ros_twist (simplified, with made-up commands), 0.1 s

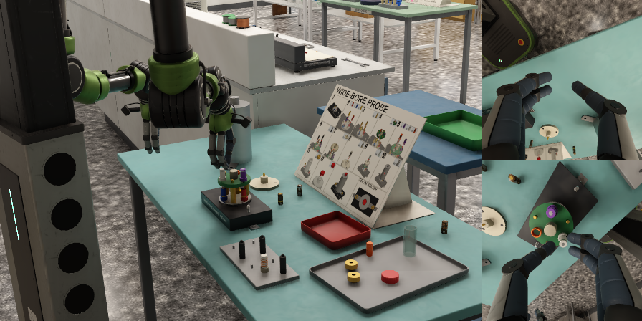R 400 82 911, -1 -1 -100, -88 -48 1, 19, tips 0 -18 145, 12 18 146, -12 17 146. L 373 392 885, 0 -1 -100, 64 77 0, 30, tips 0 24 145, 12 -23 146, -12 -22 146. Base. Camera -549 -1254 1511, 56 75 -34, 79 -61 -5

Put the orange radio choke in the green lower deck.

right_twist: {linear: {x: 0.044, y: -0.186, z: -0.011}, angular: {x: 0.00, y: 0.00, z: -0.60}}
right_gripper: {position: 0.018}
right_thumb: {thumb_x: 0.000, thumb_y: 0.000, thumb_z: 0.000}
right_index: {index_x: 0.000, index_y: 0.000, index_z: 0.000}
right_middle: {middle_x: 0.000, middle_y: 0.000, middle_z: 0.000}
left_twist: {linear: {x: 0.000, y: 0.000, z: 0.000}, angular: {x: 0.00, y: 0.00, z: 0.00}}
left_gripper: {position: 0.030}
left_thumb: {thumb_x: 0.000, thumb_y: 0.000, thumb_z: 0.000}
left_index: {index_x: 0.000, index_y: 0.000, index_z: 0.000}
left_middle: {middle_x: 0.000, middle_y: 0.000, middle_z: 0.000}
cmd_vel: {linear: {x: 0.000, y: 0.000}, angular: {z: 0.00}}
